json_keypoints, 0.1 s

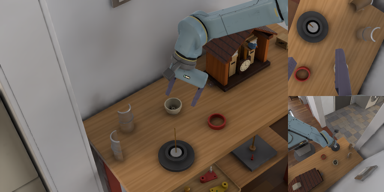R 545 433 225, -1 49 -87, 78 55 30, 66. Camera -135 897 1080, 60 -34 -72, -56 -82 -9
{"arm": {"points": [545.7, 373.7, 329.0, 511.2, 409.3, 211.5, 578.4, 456.3, 237.5]}}

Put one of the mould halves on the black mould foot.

{"arm": {"points": [556.2, 388.5, 312.1, 519.5, 438.1, 200.5, 593.4, 474.4, 225.5]}}
